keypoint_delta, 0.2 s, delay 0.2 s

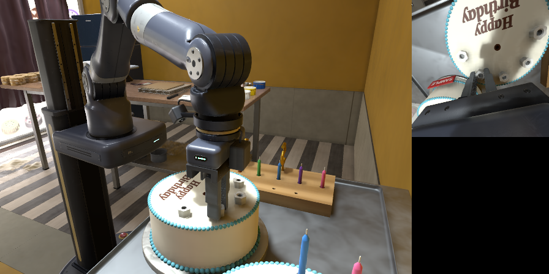R 13 260 386, -1 100 0, 44 1 90, 19. Base. Camera 378, -1 35 94, 100 2 0

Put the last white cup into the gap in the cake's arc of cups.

R500500500493500487506500514 B500500500
